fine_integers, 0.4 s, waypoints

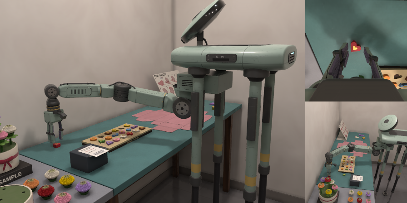R 791 364 850, 0 0 -100, 1 -100 0, 44. Base. Camera -382 1212 1331, 54 -81 -22, -83 -55 -2
79140,36367,85006,31400,154,-38,4411,0,0,0

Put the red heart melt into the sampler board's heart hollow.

79134,36364,83024,31422,147,32,4410,10,-6,0
